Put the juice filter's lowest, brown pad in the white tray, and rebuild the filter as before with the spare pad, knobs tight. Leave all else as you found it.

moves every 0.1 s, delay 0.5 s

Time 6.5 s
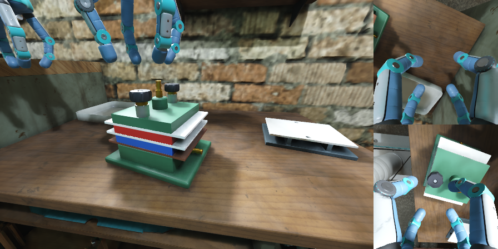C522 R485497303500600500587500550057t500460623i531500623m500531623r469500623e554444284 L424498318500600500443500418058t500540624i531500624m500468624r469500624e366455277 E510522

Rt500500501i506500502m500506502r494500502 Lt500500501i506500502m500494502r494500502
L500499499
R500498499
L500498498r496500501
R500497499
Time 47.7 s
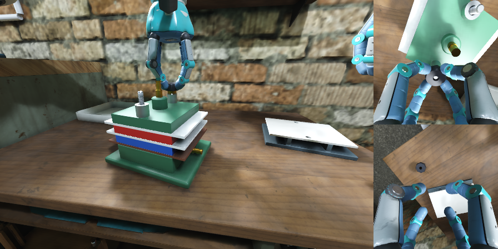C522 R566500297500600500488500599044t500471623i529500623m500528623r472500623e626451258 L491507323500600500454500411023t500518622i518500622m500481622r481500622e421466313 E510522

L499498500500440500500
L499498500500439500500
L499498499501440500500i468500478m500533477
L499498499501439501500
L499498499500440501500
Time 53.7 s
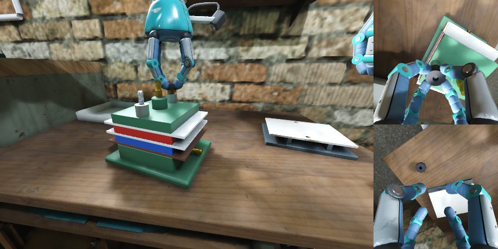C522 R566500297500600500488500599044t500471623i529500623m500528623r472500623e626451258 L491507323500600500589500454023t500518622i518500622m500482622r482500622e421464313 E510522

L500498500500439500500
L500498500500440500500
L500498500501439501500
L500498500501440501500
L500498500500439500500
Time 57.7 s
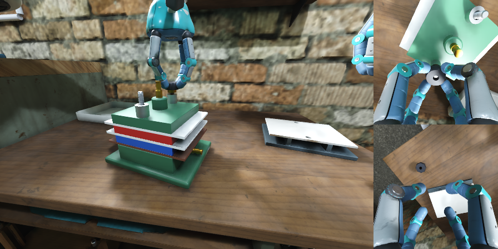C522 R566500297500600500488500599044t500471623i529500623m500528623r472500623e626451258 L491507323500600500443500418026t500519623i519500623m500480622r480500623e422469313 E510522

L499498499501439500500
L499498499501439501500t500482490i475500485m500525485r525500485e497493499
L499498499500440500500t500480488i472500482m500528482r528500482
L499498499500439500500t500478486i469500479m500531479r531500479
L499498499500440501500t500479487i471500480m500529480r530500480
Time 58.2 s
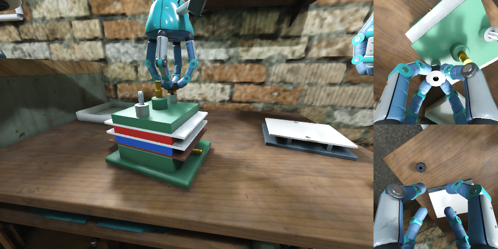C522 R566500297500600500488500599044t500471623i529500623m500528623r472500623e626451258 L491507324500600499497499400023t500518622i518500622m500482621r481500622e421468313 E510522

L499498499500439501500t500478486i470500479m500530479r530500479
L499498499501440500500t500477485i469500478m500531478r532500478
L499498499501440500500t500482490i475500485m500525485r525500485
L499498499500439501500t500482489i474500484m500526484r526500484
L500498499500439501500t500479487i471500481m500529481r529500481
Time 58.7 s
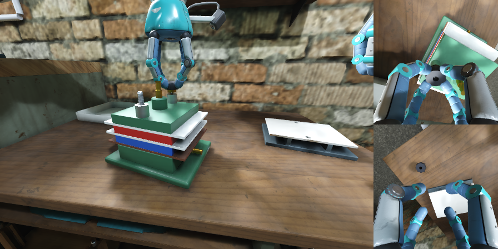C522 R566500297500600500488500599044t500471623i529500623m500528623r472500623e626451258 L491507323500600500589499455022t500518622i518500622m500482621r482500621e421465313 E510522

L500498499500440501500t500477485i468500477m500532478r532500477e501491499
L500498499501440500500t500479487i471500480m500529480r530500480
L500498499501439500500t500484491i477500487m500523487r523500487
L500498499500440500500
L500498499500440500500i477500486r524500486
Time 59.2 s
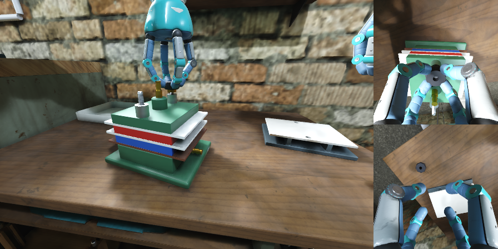C522 R566501297500600500488500599044t500471623i529500623m500528623r472500623e626451258 L491507324500600500579500561023t500518622i518500622m500482621r482500621e420463313 E510522

L500498499500440500500m500524486
L500498499500440500500
L500498499500439500500
L500496500500453501500
L500494500500477501500t500481489i473500483m500527483r527500483
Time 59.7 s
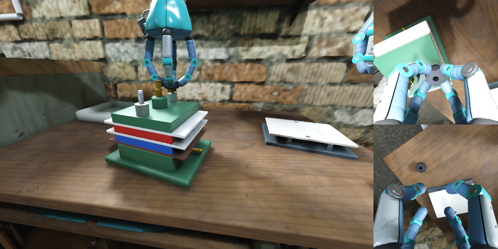C522 R566500297500600500488500599044t500471623i529500623m500528623r472500623e626451258 L491506323500600500480500598023t500518622i518500622m500482622r482500622e420459312 E510522

L500494499t500482489i475500484m500526484r526500484
L500496499t500483491i476500486m500524486r524500486
hold
hold
R489498501 L500488500
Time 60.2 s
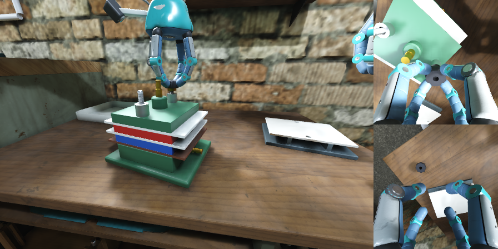C522 R566500297500600500488500599044t500471623i529500623m500528623r472500623e626451258 L491506324500600500408500538023t500518622i518500622m500482622r482500622e420456312 E510522

R477498504 L499478502500503500500
R460499507 L497477508500513499500t500484491i477501487m500523487r523501487
R447499510 L496481516500524499500
R440499511 L493490526500538500500
R439499511e449495533 L491498532500549500500
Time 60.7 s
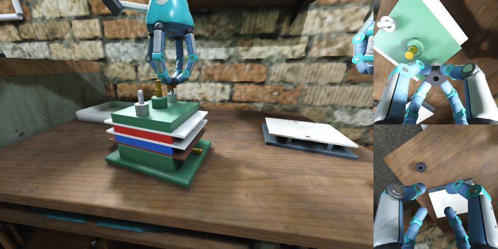C522 R565500297500600500488500599044t500471623i529500623m500528623r472500623e625451259 L491504323500600500407500537023t500518622i518500622m500482622r482500622e420455311 E510522

R440499511 L491504535500553500500t500481489i474501484m500526484r526501484
R441498511 L491508535501553500500t500478487i470501480m500530480r530501480
R441499511 L491515535501553500500t500477485i469501478m500531478r532501478
R442499511 L491522534500553500500
R441499511 L491533532500551500500i469501478r531501478
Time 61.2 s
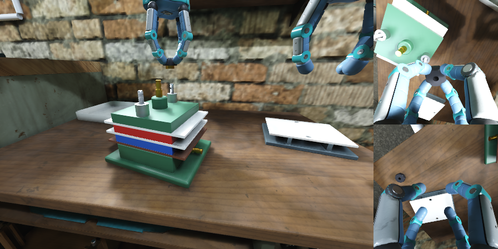C522 R543500302500600500487500599044t500471623i529500623m500528623r471500623e609450273 L489496331500600500425500566023t500518622i518500622m500482622r482500622e421453311 E510522

R441499511e440499504 L492546529500546500500t500478486i469501478r531501478
R449499509 L493555522501535500500
R463498506 L496556512501521500500
R479498503 L499549505501511500500
R492498501 L500537501t500479488i471501481m500529481r529501481
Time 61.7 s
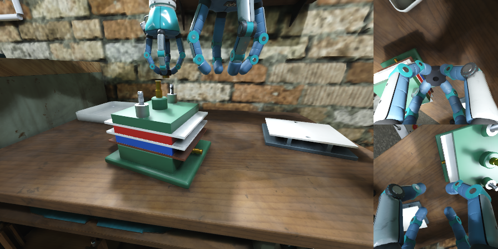C522 R508500309500600500488500599044t500471623i529500623m500528623r471500623e572450287 L484505352500600499523501597022t500517622i518500622m500482621r482500621e425463313 E510522

L500522499500501500500t500489495i484500492m500516492r516500492
L500509499t500500499i499500500m500501500r501500500
R500499499 L500501499t500501500i501500500m500499500r499500500
L500500499t500502500i502500500m500498500r498500500
Lt500503500i503500500m500497500r497500500
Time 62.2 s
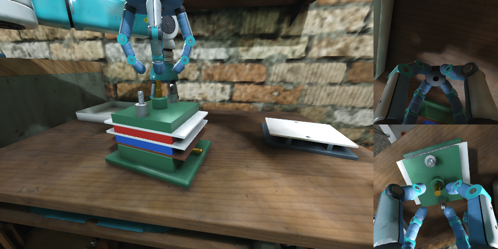C522 R487500314500600500487500599044t500471623i529500623m500528623r471500623e554450286 L482533361500600500564500577022t500517622i518500622m500482621r482500621e427477314 E510522

Lt500509500i509500500m500492500r492500500
Lt500509501i510500501m500491501r491500501
Lt500507501
hold
L500497499
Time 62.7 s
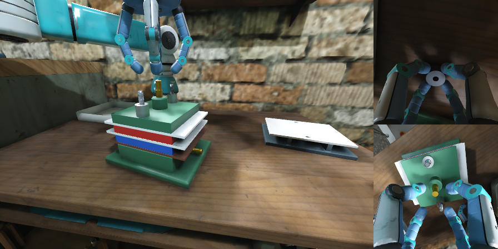C522 R487500314500600500487500599044t500471623i529500623m500528623r471500623e554451286 L482537361500600500564500577028t500520622i520500622m500479622r479500622e428479314 E510522

Lt500501500
Lm500499500r499500500
hold
hold
R500505499 L499489500
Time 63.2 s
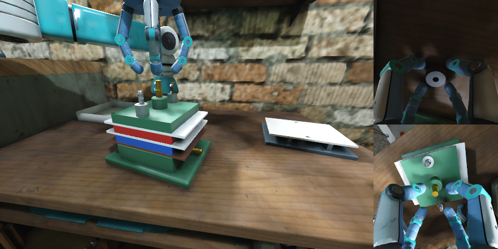C522 R487500314500600500487500599044t500471623i529500623m500528623r471500623e554451286 L482538361500600500564500577046t500530623i530500623m500470623r470500623e428479314 E510522

R500513499 L497479499
R500522499 L489471499
R500528499t500505500i496500500m500495500r504500500 L479468498
R500525498t500512500i488500500m500488500r512500500 L465468497
R499517498t500513500m500488500r512500500 L455470495
R499508499t500506500i489500500m500494500r511500500 L448470495
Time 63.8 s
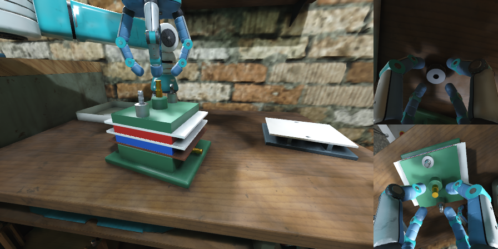C522 R487503314500600500488500599044t500471623i529500623m500528623r471500623e554452286 L482533361500600500564500577048t500530623i530500623m500470623r469500623e427477314 E510522

Rt500500499i495500500m500494500 L447470495
Rt500505498i496500498m500494497r506500497 L447470495
Rt500511495i489500494m500486493r513500493 L448470495
Rt500516493i482500490m500480489r520500489 L450471495
R500497499t500516492i480500489m500479488r521500488 L454473495
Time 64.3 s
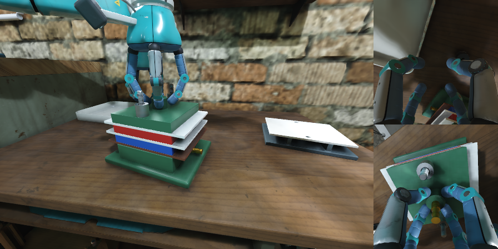C522 R487514313500600500487500599025t500481624i519500624m500519624r481500624e555458288 L462517359500600500564500577048t500530623i530500623m500469623r469500623e408468311 E510522

R500491500m500480489 L464479497499500500500
R500482500i481500490r520500489 L477486498
R500470500 L489492498500500500500
R500462499e498479495
R500465499e497480495
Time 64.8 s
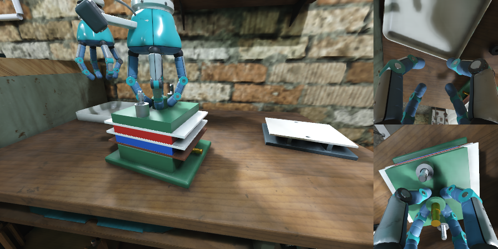C522 R487514313500600500488500599022t500482623i518500623m500518623r482500623e555458288 L435502357500600500564500577048t500530623i530500623m500469623r469500623e390461301 E510522

R500475499e497486496
R500486499
hold
hold
hold
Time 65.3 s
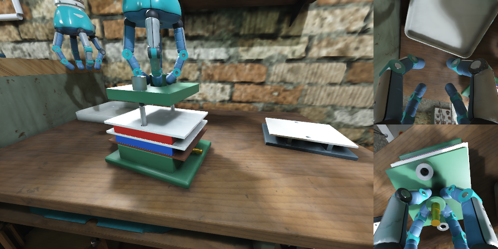C522 R487501314500600500487500599022t500482623i518500623m500518623r482500623e554451286 L428499356500600500564500577048t500530623i530500623m500469623r469500623e386459299 E510522

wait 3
R500497499
hold
hold
Li501500500r499500500
Lt500506502i510500502m500494502r490500502
Lt500520504i532500502m500480504r470500502
Lt500533502i547500496m500467502r453500496
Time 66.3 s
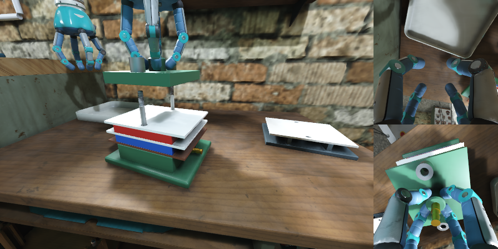C522 R488499314500600500487500599022t500482623i518500623m500518623r482500623e554449286 L428499356500600500564500577048t500530623i530500623m500469623r469500623e387459299 E510522

Lt500531499i549500488m500465498r451500488
Lt500523496i533500487m500475496r462500484
Lt500512497i517500490
Li511500492r489500492
hold
R501496499 L501499498i506500495
R504493502 L507499493r499500499
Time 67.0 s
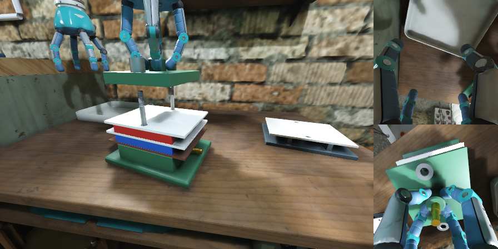C522 R488499314500600500487500599022t500482623i518500623m500518623r482500623e554449286 L428499356500600500564500577115t500564626i580500620m500436626r420500619e387459299 E510522

R510491506 L516499487
R520492514 L528499478
R529495522 L540499470
R539499529 L546499466e509496505
R546502534500501499500 L548500464e514496508
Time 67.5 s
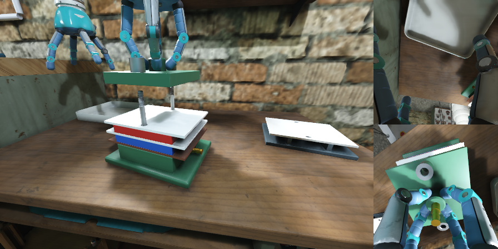C522 R488499314500600500487500599022t500482623i518500623m500518623r482500623e554449286 L429499356500600500564500577126t500573623i595500609m500427623r404500609e386460299 E510522

R548508535 L549500462e518497510
R546515534 L549501463
R541524531 L549500463
R535531526 L549500462
R526540519 L547500463500500499500
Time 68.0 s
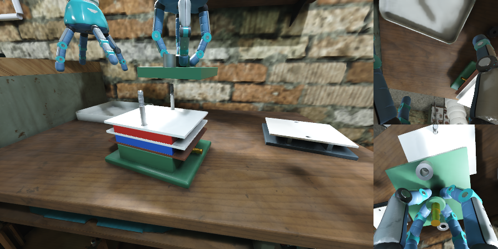C522 R503498325500600500488500599022t500482623i518500623m500518623r482500623e565451287 L448500342500600500564500577126t500573623i596500608m500427623r404500609e391459301 E510522

R518544513e507525502 L542500467
R509543506e503523502 L532499475
R504537502e501520501 L521499483
R501527500e499515501 L510499491
R500520499t500511495i485499492m500484492r516499492e499511500
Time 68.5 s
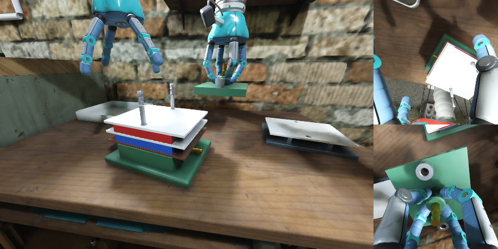C522 R525512342500600500489500599022t500482623i518500623m500518623r482500623e574462289 L474501322499600500564500577126t500573623i596500608m500427623r404500609e406457308 E510522

R499510499t500504499i495500498m500494498r506500498
R499502499t500499500i501500500m500501500r499500500
Rt500498500i502500500m500502500r498500500
Rt500497500i503500500m500503500r497500500
Rt500496500i504500500m500504500r496500500
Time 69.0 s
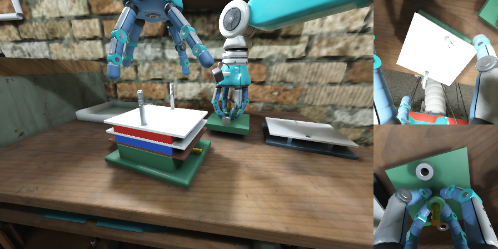C522 R529534345501600500488500599022t500482623i518500623m500518623r482500623e574472289 L487501312500600500564500577126t500573623i596500608m500427623r404500609e415456311 E510522

R500499499t500491499i508500500m500509499r491500499
Rt500493499r493500499
Ri506500500
Ri503500500
R500491499 L500502499500495500500
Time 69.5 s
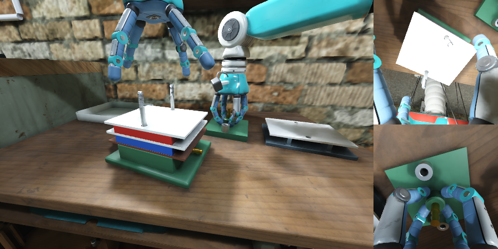C522 R529536345500600500488500599030t500478624i521500623m500521624r478500624e574473290 L487502313500600500564500577126t500573623i596500608m500427623r404500609e415457311 E510522

R501478499 L500507499500486500500
R504462498500501500500 L500515499500475500500
R508447497500502500500 L500522499501465500500
R517440494500504500500e518466493 L499527499500465500500
R528443490500507500500 L499529499500475500500
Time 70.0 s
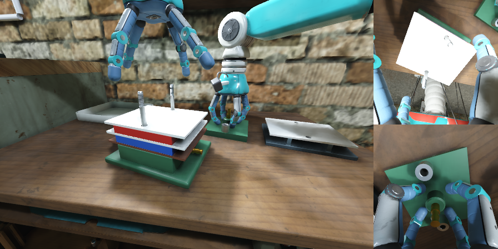C522 R529535345501600500488500599044t500471623i528500623m500529623r471500623e574473290 L486502313500600500562500579126t500573623i596500608m500427623r404500609e415457311 E510522

R538456486500509500500 L500526499500487500500
R545469484500511500500 L500522499
R542482485500510500500 L500515499t500491500m500508500
R530492489500507500500 L500507499t500488500m500512500
R516498494500504500500 L500501499t500489500m500509500
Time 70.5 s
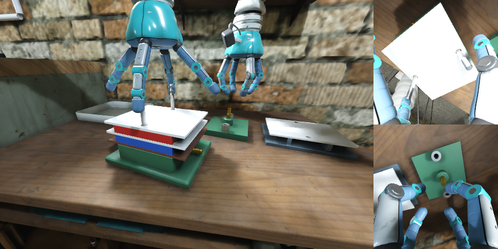C522 R537509343500600500495500600044t500471623i529500623m500529623r471500623e582458287 L486515313501600500514500599126t500573623i596500608m500427623r404500609e414462312 E510522

R507499497 Lt500498501m500505502
R501498499 Lt500494503i498500502m500514505r504500503
Lt500487504i496500503m500525506r505500504
L500494500i495500504r505500504
L500485500t500484502i495500504m500525503r505500504
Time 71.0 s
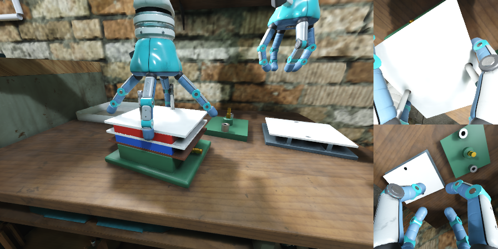C522 R554500337500600500509499600044t500471623i529500623m500529623r471500623e598454281 L487522313501600500510500600122t500567623i596500608m500432622r404500609e414466312 E510522

L500473500t500483502i495500504r505500504
L500461500i495500504r506500504e500477497
L500458499i494500504m500525503r506500504
L500464499i494500504r506500504
L500477499t500485502i494500503r506500503
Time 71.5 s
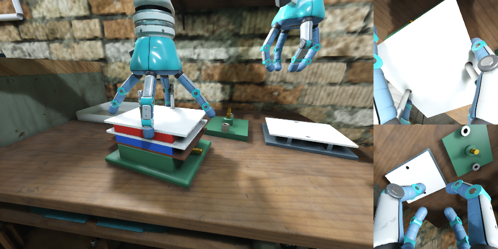C522 R555500336500600500510500600044t500471623i529500623m500529623r471500623e599454280 L487520313500600499510501599120t500567624i592500612m500433624r409500613e414465312 E510522

L500489500i494500503r506500503
hold
L500498499
hold
hold
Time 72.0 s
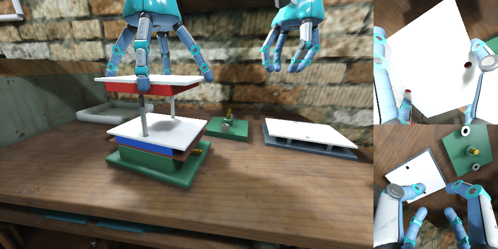C522 R555501336500600500510500600044t500471623i529500623m500529623r471500623e599454280 L486503313501600500510500599120t500566624i585500617m500433624r416500618e415455310 E510522

hold
L500499499
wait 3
Rt500498501i504500501m500502501r496500501
Rt500487504i516500503m500512504r484500503
Rt500472504i538500501m500528504r462500501
Rt500465500i556500489m500537500r444500489
Rt500470497i551500483m500532497r449500483
Rt500482496
Ri514500491m500509497
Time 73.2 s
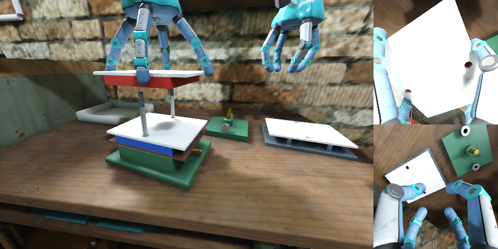C522 R555501336500600500510500600047t500470624i530500624m500530623r469500623e599454280 L487502313500600500510500599120t500566623i584500617m500433624r416500617e415455310 E510522

Ri506500495r494500495
hold
R495499497 L494499500
R487499495 L485499502
R474499491e490496503 L470498504
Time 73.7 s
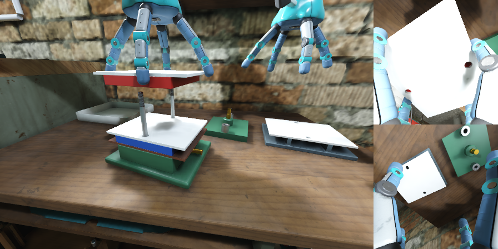C522 R555501336500600500510500600126t500429624i593500612m500571624r408500612e599454280 L487502313500600500510500599120t500566623i584500617m500433624r416500617e415455310 E510522

R460500486e482494506 L454498507
R450500482 L443500509500501500500
R445500480 L439504509
R444500479 L439510509500501501500
R444501479 L440518509
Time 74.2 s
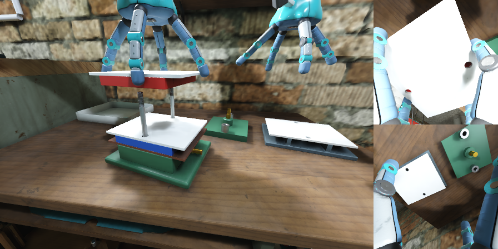C522 R551501335500600500510500600126t500428623i596500609m500573623r404500608e597453281 L482503313500600500510500599120t500566623i584500617m500433624r416500617e408455309 E510522

R443501480499500501500 L446528508500501500500
R443501480e458497505 L454539506e471508473
R446500480 L466547504
R448500481 L478552502
R456501484 L489547501501501501500
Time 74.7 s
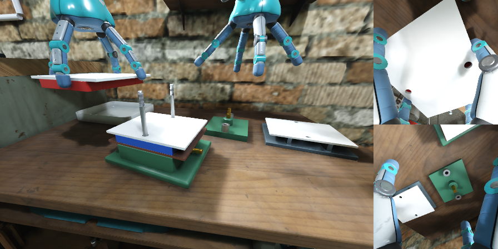C522 R524502326501600500510499600126t500428623i596500609m500573623r404500608e581452286 L451506319500600500512500599120t500566623i584500617m500433624r416500617e381458294 E510522

R469500489 L496535500
R483499493 L500521499t500492502i498500501m500512503r503500502
R493499496 L500509499t500501500i500500501m500500501r500500501
L500501499t500501500i499500500m500498500r501500500
Lt500502500i499500500m500498500r500500499
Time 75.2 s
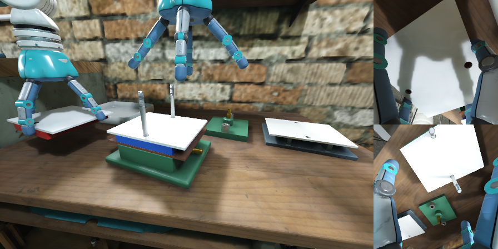C522 R494503316500600499510501600126t500428623i596500608m500573623r404500608e558451287 L432531322500600500512500599120t500566623i584500617m500433624r416500618e371466286 E510522

Lt500503500i500500499m500498500r500500499
Li499500500r501500501
Li499500501
R500502499500506500500 L500493500
R500509500500517500500 L500482500
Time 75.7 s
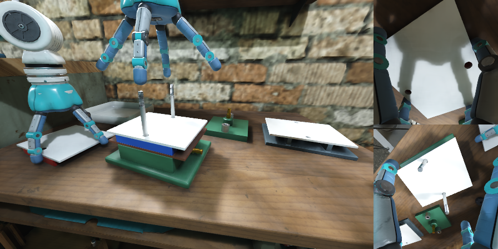C522 R487503313500600500510500600126t500428623i596500608m500573623r404500608e554452286 L432539322500600500513500599124t500568623i585500616m500430624r415500617e371469287 E510522

R500518499500529500500 L500467500500501500500i501500500r500500499
R500526499500539500500e501505501 L499454500500502500500t500501500i506500496m500499500r494500496
R500532499501536499500e499509502 L497445501500506500500i507500495r491500493e499488495
R500534499501521500500e499515503 L495442501499511500500t500501500i507500495r491500494e498479492
R499532499500508500500 L491447502499518500500r493500495e497477490
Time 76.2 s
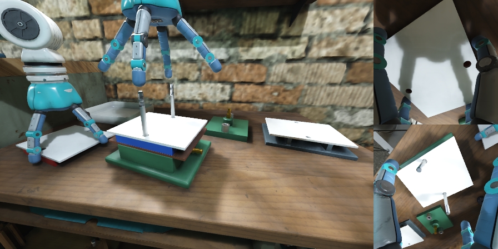C522 R488505314500600500521500598126t500428623i596500608m500573623r404500608e554452287 L432536322500600500513500599126t500571623i584500617m500429623r416500617e371468287 E510522

R501527499 L487452503500526500500i504500498e497480489
R500517498t500509500m500491500 L484467503500529500500i503500498r498500498e496491491
R499509499t500512500m500488500 L486483503500526500500i503500498e496497493
Rt500511500m500488500 L490493502499519500500
Rt500502501m500495502r501500501 L495497500500509500500r497500498
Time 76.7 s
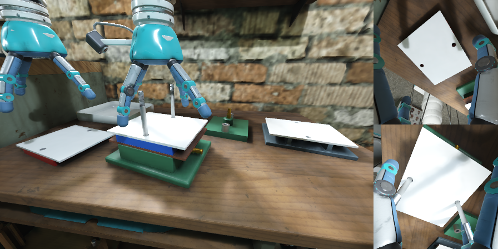C522 R487522314500600500564500577126t500428623i596500608m500573623r404500608e554458288 L429509323500600500530500595126t500572623i592500612m500427623r406500610e370457282 E510522

Rt500507503i498500502m500486505r503500503
R501499499t500514504i495500505m500476505r505500504 L500499499500500500500r498500498
R500495499t500515504i493500505m500476505r505500504
R500489499t500517503i494500505m500475503r505500504
R500478499i495500504r505500504
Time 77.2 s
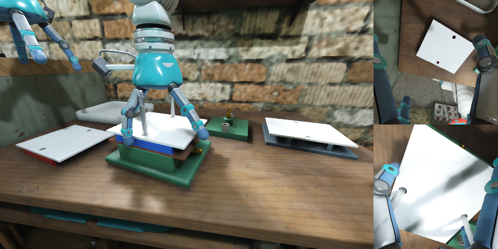C522 R487527314500600500564500577122t500433622i596500608m500568622r404500608e553461288 L424499324500600500564500577126t500572623i596500609m500427623r406500610e368454279 E510522

R500468499t500517502i494500504r505500504
R500461499r506500504
R500459500r506500504
R500464500i495500503r505500503
R500471499i494500503r505500503
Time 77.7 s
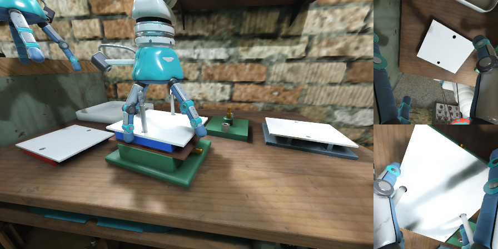C522 R488523314500600500564500577120t500433624i590500614m500566624r410500614e554459288 L424500324500600500564500577126t500572623i596500609m500427623r404500608e368454279 E510522

R500481499
hold
hold
hold
hold
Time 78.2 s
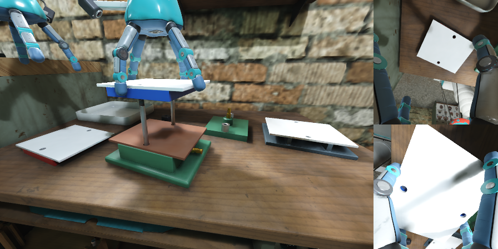C522 R488504314500600500564500577120t500434624i584500618m500567624r415500617e554450286 L424500324500600500564500577126t500572623i596500609m500427623r404500608e368454279 E510522

R509498496500499500500e510495500 L510499498
R522498492500497500500 L523500495
R539498487500494500500 L540500492
R551499482500492500500 L552500490
R559501479500492500500 L560501489
R561505479500492500500e564500489 L563501487e542500536
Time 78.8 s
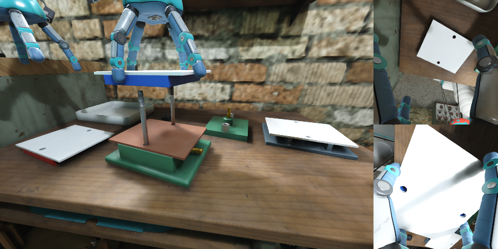C522 R488503313500600500564500577120t500434623i584500617m500566624r415500617e555449286 L424500324500600500564500577126t500572623i596500609m500427623r404500608e369454280 E510522

R559512479499491500500e560504485 L563501487
R557521479499491500500e556509482 L563501487
R550533482500492500500 L561502488
R541543486500494500500 L556501489
R527549490500496500500 L543500491
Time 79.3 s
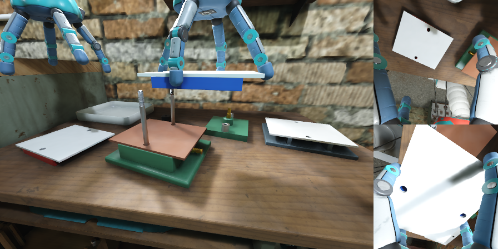C522 R513504305500600501554499584120t500434623i584500617m500566624r415500617e585447284 L449501320500600500564500577126t500572623i596500609m500427623r404500608e385456297 E510522

R515551493 L528500494
R506543496500499499500 L513499497
R502530498t500513502i496500502m500482503r503500502
R500515500500500500500t500504501i499500501m500494501r501500501
R500505500t500499500i500500501m500501500r501500500
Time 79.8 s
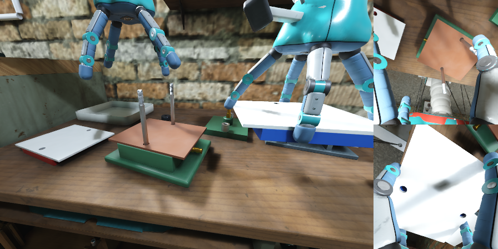C522 R539521296499600500542500591120t500434623i584500617m500566624r415500617e608457276 L481502314499600500564501577126t500572623i596500609m500427623r404500608e411456310 E510522

Rt500498500i499500500m500502500r501500500 L500499499
R499498499t500497501m500503501
Ri493500503
Rt500498500i499500500r501500501
Ri501500498
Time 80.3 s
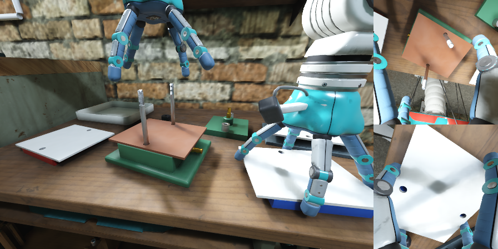C522 R542539295500600500541500591121t500433623i585500617m500568623r414500617e609467277 L486502313500600500564500577126t500572623i596500609m500427623r404500608e415456311 E510522

Ri502500498r502500501
Ri502500497r503500502
Ri502500497r504500503
Ri502500497r503500502
R500495499i502500496r504500503 L500502499
